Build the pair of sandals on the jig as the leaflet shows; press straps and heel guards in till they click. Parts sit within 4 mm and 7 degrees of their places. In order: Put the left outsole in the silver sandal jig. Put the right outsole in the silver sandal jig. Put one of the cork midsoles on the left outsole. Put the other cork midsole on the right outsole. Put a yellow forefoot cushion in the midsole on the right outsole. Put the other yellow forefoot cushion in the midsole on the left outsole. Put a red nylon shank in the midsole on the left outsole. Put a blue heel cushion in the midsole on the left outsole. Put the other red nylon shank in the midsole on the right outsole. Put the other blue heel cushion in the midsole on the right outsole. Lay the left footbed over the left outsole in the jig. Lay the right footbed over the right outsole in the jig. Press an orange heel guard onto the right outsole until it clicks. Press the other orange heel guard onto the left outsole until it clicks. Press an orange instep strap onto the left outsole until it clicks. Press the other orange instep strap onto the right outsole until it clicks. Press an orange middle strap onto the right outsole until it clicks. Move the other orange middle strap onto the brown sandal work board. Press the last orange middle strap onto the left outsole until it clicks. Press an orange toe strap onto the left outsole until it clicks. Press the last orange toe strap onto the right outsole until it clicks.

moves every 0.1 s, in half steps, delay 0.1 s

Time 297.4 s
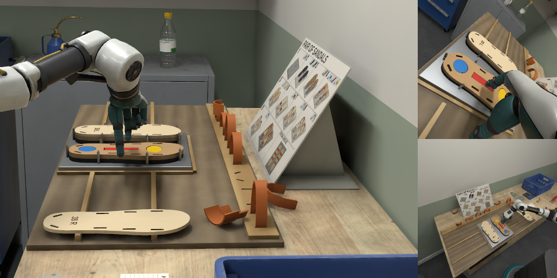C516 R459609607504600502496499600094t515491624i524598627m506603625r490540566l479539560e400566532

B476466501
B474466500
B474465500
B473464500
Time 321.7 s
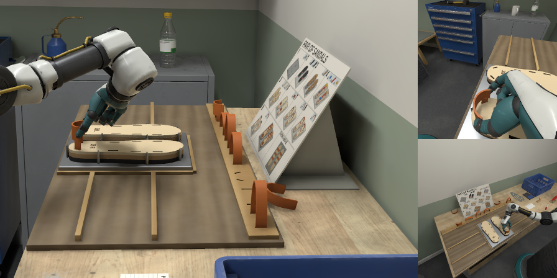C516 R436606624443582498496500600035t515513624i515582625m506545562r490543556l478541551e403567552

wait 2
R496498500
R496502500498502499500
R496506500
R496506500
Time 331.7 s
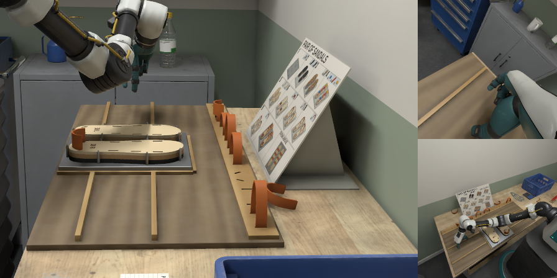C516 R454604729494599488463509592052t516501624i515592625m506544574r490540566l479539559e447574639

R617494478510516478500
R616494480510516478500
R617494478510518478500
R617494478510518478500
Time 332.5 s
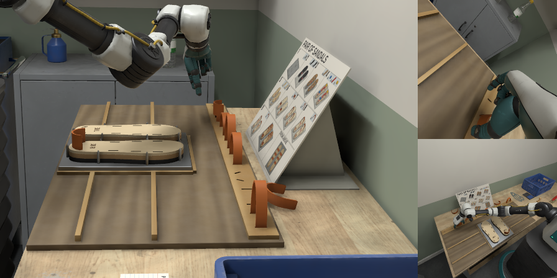C516 R500603722519598500486503599052t516501624i515592625m506544574r490540566l479539559e464566627

R569496486505510485500
R537494493
R513494495
hold
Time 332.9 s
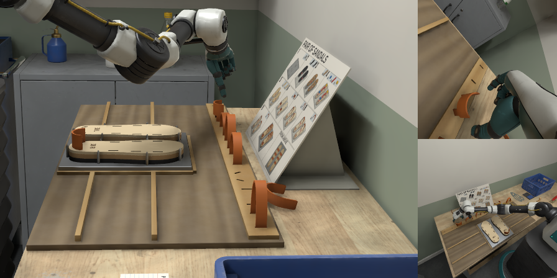C516 R515603720529596502493500600052t516501624i515592625m506544574r490540566l479539559e466564626

hold
hold
R494518504
R489540508
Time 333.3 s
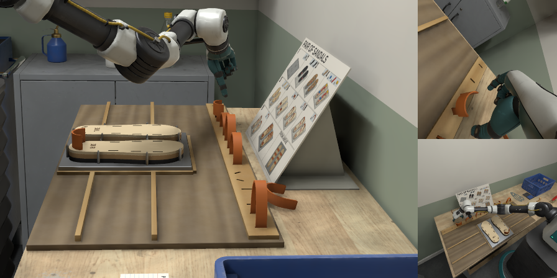C516 R516603720529596502493500600052t516501624i515592625m506544574r490540566l479539559e466564626

R489550508
R494542504
R496534498
R497526496
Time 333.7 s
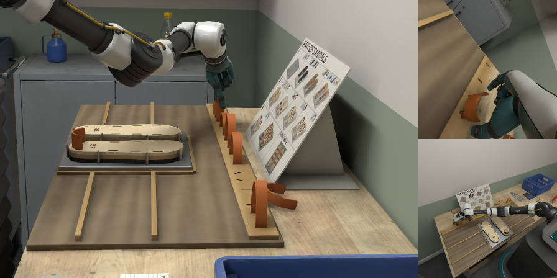C516 R515612722529596502493500600052t516501624i515592625m506544574r490540566l479539559e463566628

R497514496
hold
hold
Rt500506500i500493500
Rt500512500i500487500
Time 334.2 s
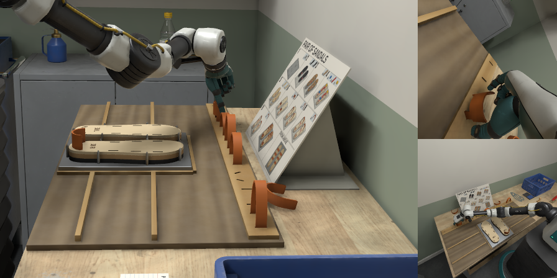C516 R515615722529596502493500600052t516501624i515592625m506544574r490540566l479539559e462568629

Rt500512500i500487500
Rt500501500i500498500
Rt500506500i501493500m500500499r500500499l500500499
Rt500516499i501485499m500500497r500500497l500500497
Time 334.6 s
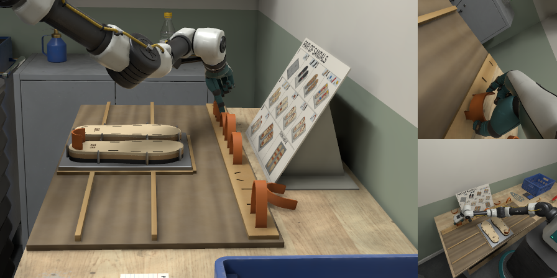C516 R515615722529596502493500600039t516509624i515583625m506544574r490540566l479539559e462568629

Rt501524497i502477497l501500497
Rm500500497r500500497
Rt502525496i502476495m500500497r500500497l501501498
Rm500500497l501500498
Rm500500497r500500497l500500498
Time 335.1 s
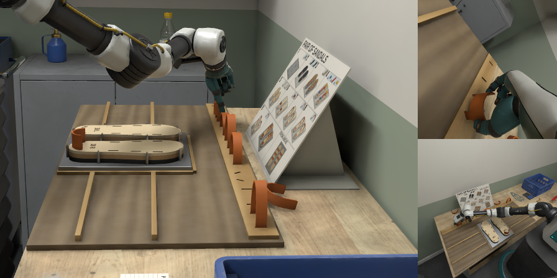C516 R515615722529596502493500600036t515512624i516580626m506544570r490540562l479540556e462568629

Rt501524496m500500497r500500497l500500498
R497486496
R496468498m500500497r500501497l500501498
R479452501500498500500
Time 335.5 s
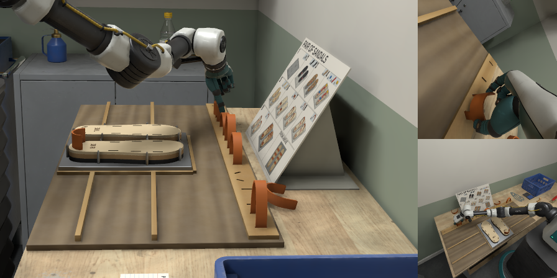C516 R515615722529596502493500600035t516512625i516580625m506544566r490540559l479540553e462567629

R449448509498494499500m500500497l500501498
R419458517495488497500m500501498r499501499
R398470522492486498500
R400484523492486498500
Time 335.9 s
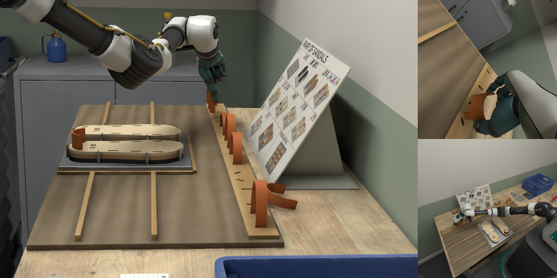C516 R507607724530595502489501599036t516512625i516580625m506544563r490541557l478541551e462568627

R417490520494488499500r500502499l500501500
R447496513496492498500
hold
R492496498
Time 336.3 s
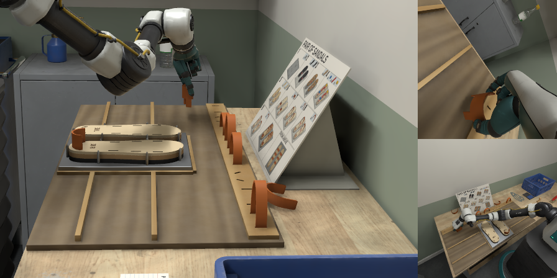C516 R491605727531595500482506598036t516512625i516580625m506545563r490543556l478542551e456572631

hold
hold
B499500500
B492500500
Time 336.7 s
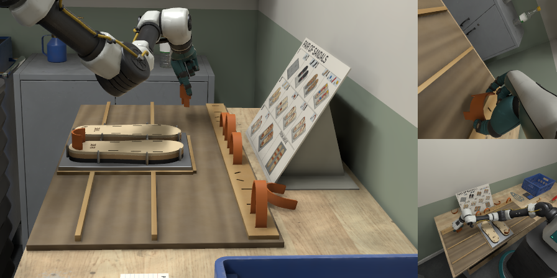C516 R491605728531595500481506598036t516512625i516580625m506545563r490543556l478542551e456573631

B480500500
B465499500
B452498500
B442498501
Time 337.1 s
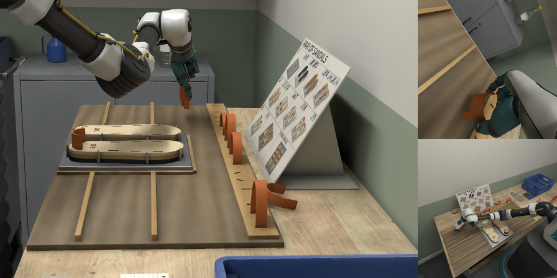C516 R491605722531595500481506598036t516512625i516580625m506545563r490543556l478542551e457573622

B438499501
B440499500
B444499500
B452498500
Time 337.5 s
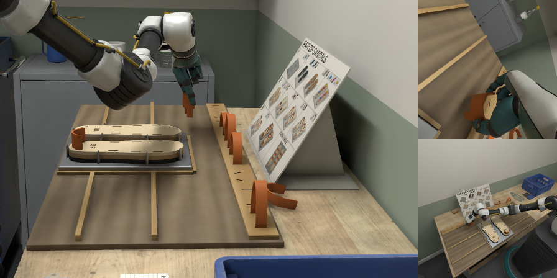C516 R494604694531595501481505598036t516512625i516580625m506545563r490543556l478542551e459573598

B463499500
B478499500
hold
hold
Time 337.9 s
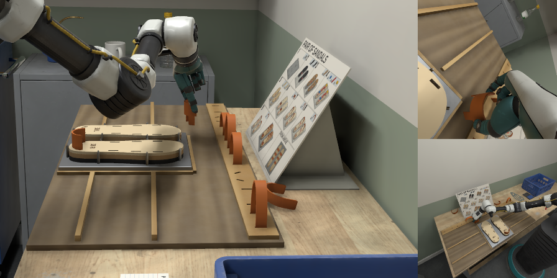C516 R495604678531595501481505598036t516512625i516580625m506545563r490543556l478542551e460573583

hold
hold
hold
R500492491500500500500
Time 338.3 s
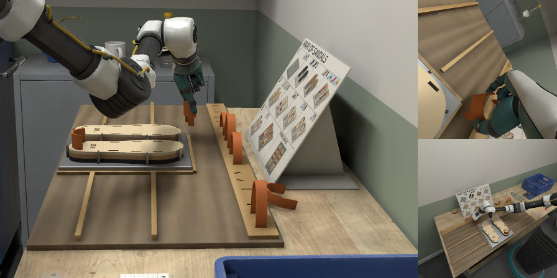C516 R495606681531595500481506598036t516512625i516580625m506545563r490543556l478542551e460573583

hold
hold
hold
hold
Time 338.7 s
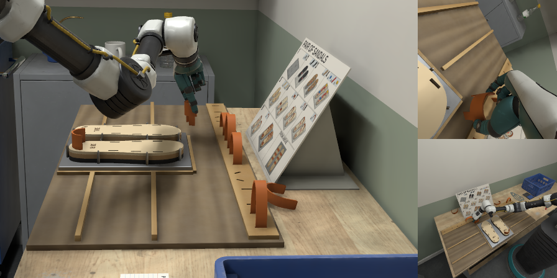C516 R495605680531595500481506598036t516512625i516580625m506545563r490543556l478542551e460573583

hold
R480484495
R458472491
R428466488499498497500
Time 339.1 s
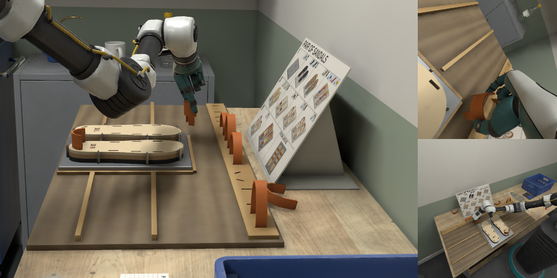C516 R494605680531595500481506598036t516512625i516580625m506545563r490543556l478542551e460573583

R406472484
R391478481
R391482477501502498500
R391484472503502499500
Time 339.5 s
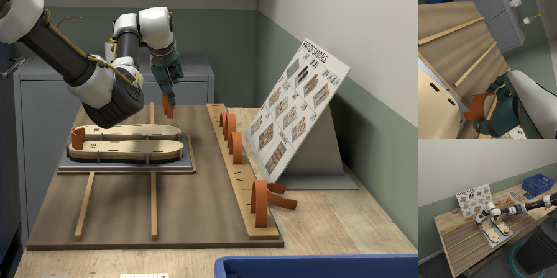C516 R479600677532595500480507598036t516512625i516580625m506545563r490543556l478542551e456578581

R393488469502504501500
R397492466502504501500
R396494463504506502500
R397498460504508502500
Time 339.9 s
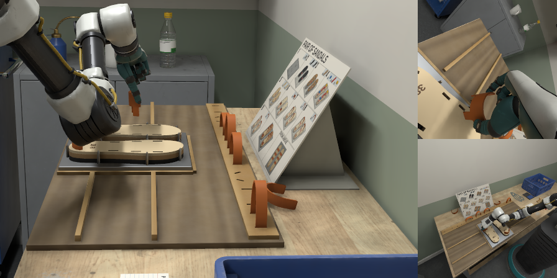C516 R458598672532595501483505598036t516512625i516580625m506545563r490543556l478542551e444587578

R399500456505510504500
R407506453505512504500t502524496
R420512455503512504500
R445520467501508503500
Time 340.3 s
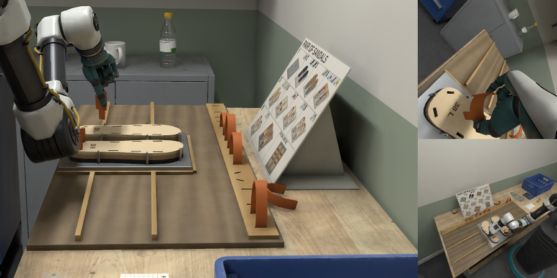C516 R439598663530595503489501599036t516512625i516580625m506545563r490543556l478542551e425596574

R467524480501504503500
R486518491500502500500
hold
hold
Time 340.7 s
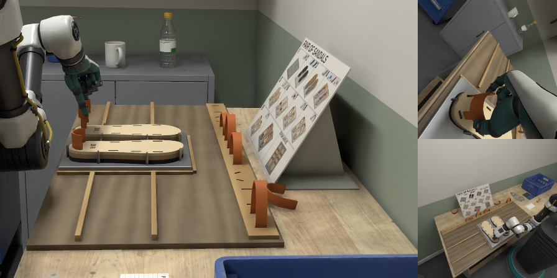C516 R432602659529596502493500600036t516512625i516580625m506545563r490543556l478542551e414600569

hold
hold
R496498498
R494502499500498500500
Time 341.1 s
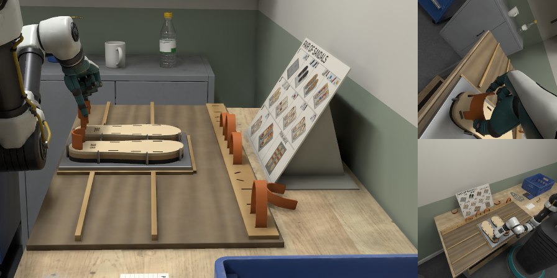C516 R432603659529596502493500600036t516512625i516580625m506545563r490543556l478542551e414600569

R492504498
R494504499
R496502500
R498500499
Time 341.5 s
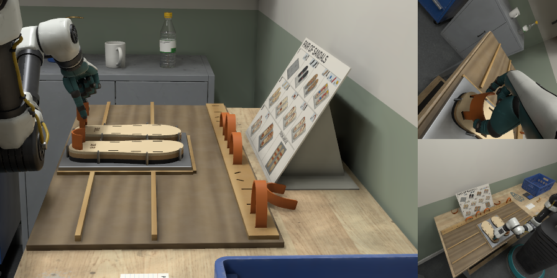C516 R431604659529596502492500600036t516512625i516580625m506545563r490543556l478542551e413600569

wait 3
R498498499
hold
R498500499498500499500
R498500499
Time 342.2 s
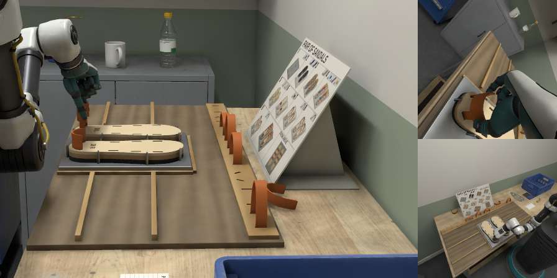C516 R431604659529596502492500600036t516512625i516580625m506545563r490543556l478542551e413600568

R498502499
R500502500
R501504498
R499504497
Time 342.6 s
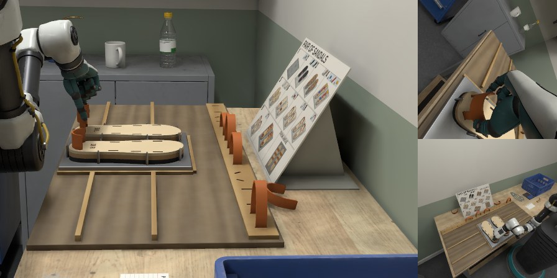C516 R431605659530596501492501600036t516512625i516580625m506545563r490543556l478542551e413600568

R497504496
R496502498
R498502499
hold
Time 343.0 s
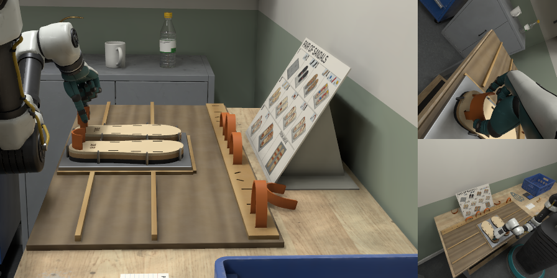C516 R431606659530596501492501600036t516512625i516580625m506545563r490543556l478542551e413600567

hold
hold
hold
R498500499
R498502499
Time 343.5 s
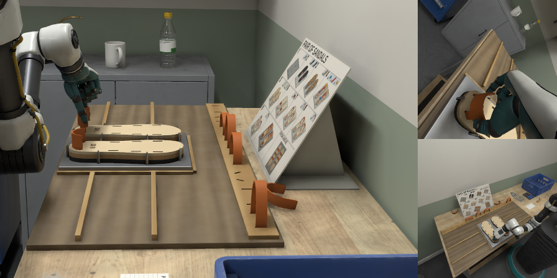C516 R431607659530596501492501600036t516512625i516580625m506545563r490543556l478542551e413600567

R496504498
R496504498
R496504498
R498504499
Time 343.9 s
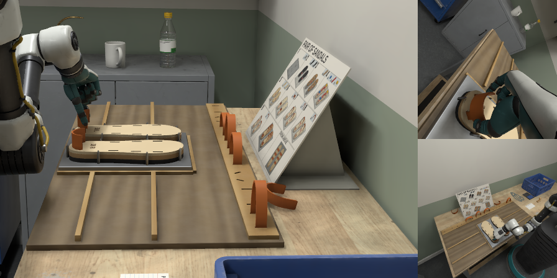C516 R431608659530595501492501600036t516512625i516580625m506545563r490543556l478542551e413600567

R498502499
R498502499
R498500499502502501500
hold
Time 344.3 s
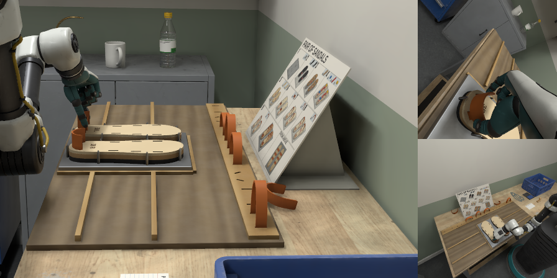C516 R431609659530596501492501600036t516512625i516580625m506545563r490543556l478542551e413601566

hold
hold
R498498499t502535492i503466491
R498504499t503540489i504462488
R498508499t503542488i505460487
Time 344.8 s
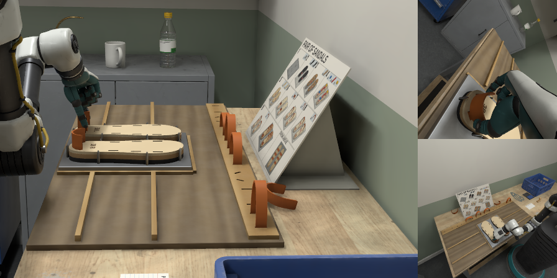C516 R431609659529596502493500600036t516512625i515580625m506545563r490543556l478542551e413601566

R496510498
R496512498t502538490i503463489
R496516498t503534492i499466491
R498520499497498501500t504530493i499470492
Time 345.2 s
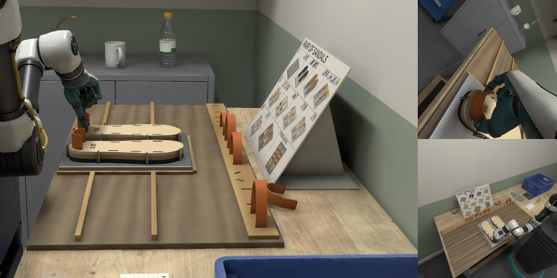C516 R431610658529596502493500600034t515513624i519580626m506545563r490543556l478542551e413601565

R500522500t505525495i502475495
R500526500t505521497i501480497
R501530498t505519498i502482498
Rt501520498
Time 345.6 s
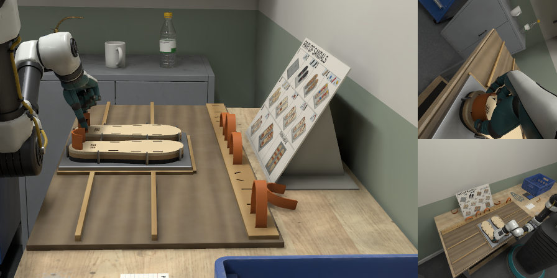C516 R431611659529596503492499600035t515512624i514579625m506545563r490543556l478542551e413601565

Rt499521497i502479496
Rt500526496i502475495
Rt501529494i503472493
Rt502530494i504472494
R503512499t501517498i502484498
R501506498t500501500i500499500
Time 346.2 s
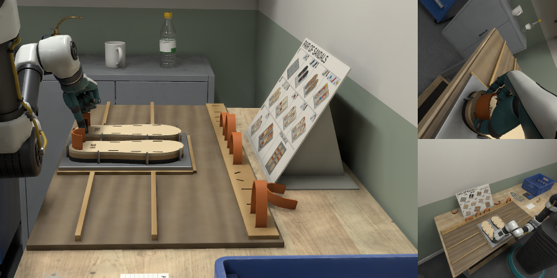C516 R431613659529596503492500600034t516513624i515578625m506545563r490543556l478542551e413601564

R501502498t500498500i500502500
Rt500496500i500504500
Rt500491500i500509500m500499502r500499502l500499501
Rt499491500i500510500m500499506r500498504l500498503
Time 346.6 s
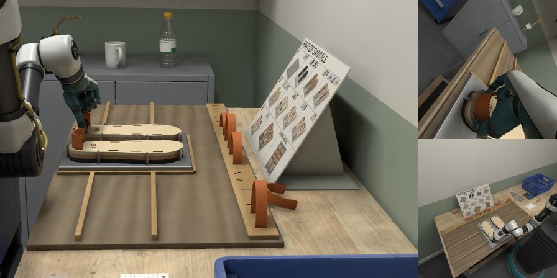C516 R431613659529596502492500600039t516509624i515582625m506545563r490543556l478542551e413601564

R496498498t499495500i500507500m500498507r500497505l501498506
Rt499500500i500501500m500498507r500499506l501499503
Rm500500508
Rm500502507r500501503l500500502
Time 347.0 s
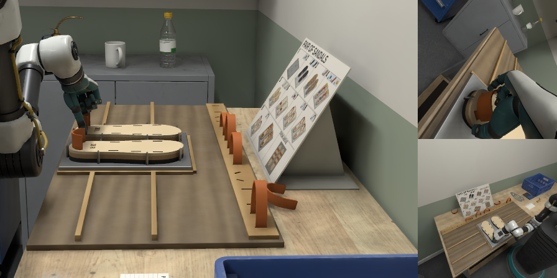C516 R431613658529596502492501600048t515503624i515590625m506542571r490540562l479540556e413601564

Rm500502505r500500502l500500502
R497498501m500501503r500500502
Rl500500502
R497500501r500499501
hold
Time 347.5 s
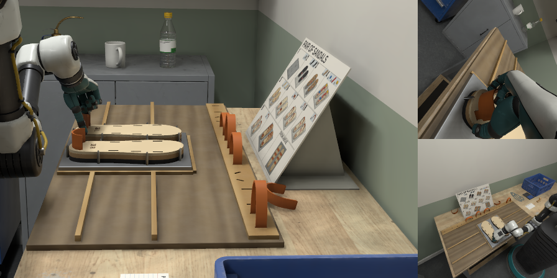C516 R431613659529596502492501600047t515504624i515589625m506544577r490541565l478540558e413601564

R498498499l501499501
Rm500500499
R498496499t500499500i500501500
R498482499m500500498
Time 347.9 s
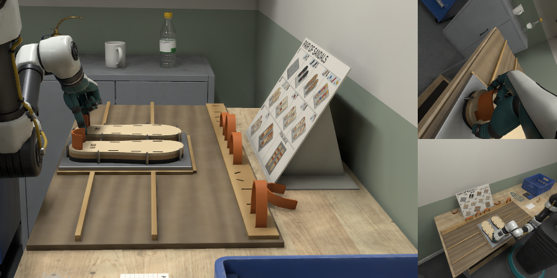C516 R431613659529596502492501600048t515504624i515589625m506544578r490540566l479539560e413601564

R498464499m500500498
R498452499m500499498
R498452499
R498458499
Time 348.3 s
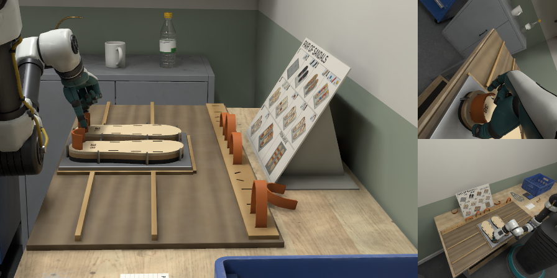C516 R431609659529596502492501600049t515503624i514590625m506544575r490540566l479539560e413600566

R498466499
R498478499499500506500
R499492497500502513500t500505500i500494500
R500500496500502518500t500512500i500487500
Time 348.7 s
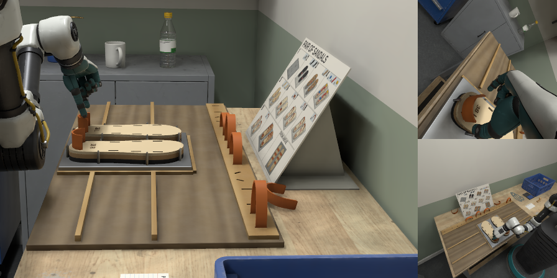C516 R431602659528596502492501600048t515503624i514590625m506543575r490540566l479539560e414599570

R498502495499502517500t500512500i500487500
R497498496499500511500t500511500i500494500
Rt500502500i500496500
Rt500502500
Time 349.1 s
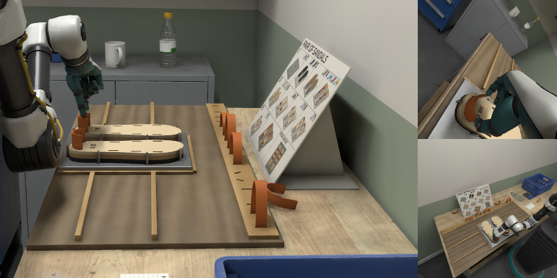C516 R431603658518598501493501600030t515515624i515577625m506543575r490540566l479539560e420599569

Rt500499500
Rt501513498i502487498m500500498r500501499l500500499
Rt501504500i501496500m500501500r500501500l500501500
Rt500500501i500502500l500500501
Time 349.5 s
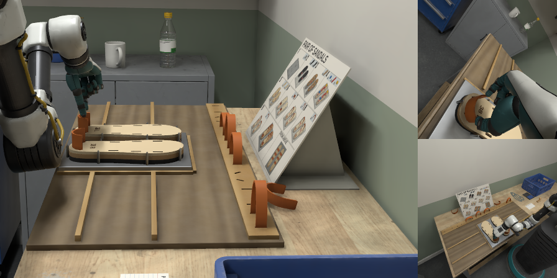C516 R430603658518598501493500600025t515519624i515573625m506543574r490540566l479539559e420599569

Rt499495501i499507501m500500501r500500501l500500501
hold
hold
R498498499
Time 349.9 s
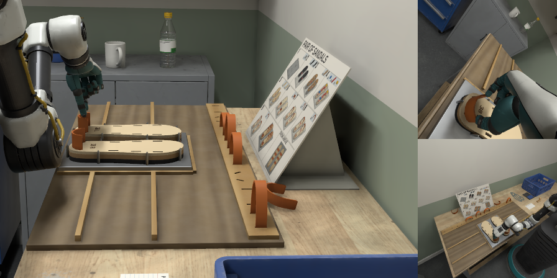C516 R431603658518598501493500600025t515519625i515575625m506543574r490540566l479539560e420599569

R498502499
R500504500
R500508500
R500508500
R498510499
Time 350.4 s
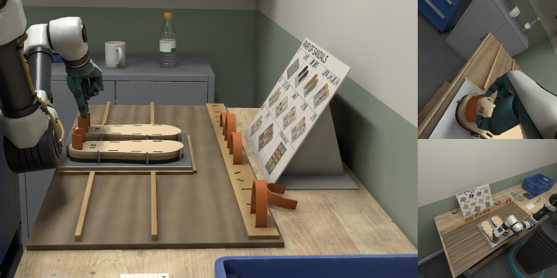C516 R431604658518598501493500600026t515519625i515575625m506543574r490540566l479539560e421599568

R499512497
R499516497
R499520497t501500500
R498526499497500501500
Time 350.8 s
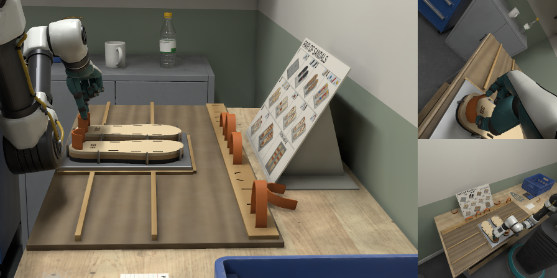C516 R431605658518598502493499600026t514518624i515576625m506543574r490540566l479539560e421599567

R498530499i501498501
R501534498t502501500
R501536498
R501540498t502507499i501494499m500500499r500500499l500500499
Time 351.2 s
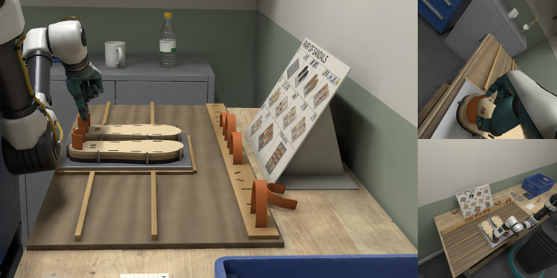C516 R431605659518598503493498600027t513517624i515576626m506543574r490540566l479539560e421599567

R498500504498500499500t502512499i501489498m500500497r500500497l501500497
Rt503513499i502488498
Rm500500497r500500497
Rt502510499i501494499m500500497r500500497l501500497
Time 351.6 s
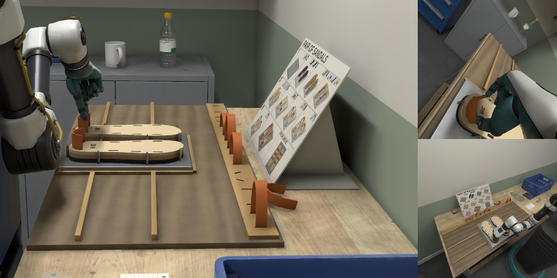C516 R431605659518598503493498600025t514518624i515573625m506543572r490540564l479539558e420599568

Rt501508499i500497499m500500497
Rm500500497r500500497l500500498
R497496501m500500497r499501498l500501498
R497478501t501506499i500497500m500501498
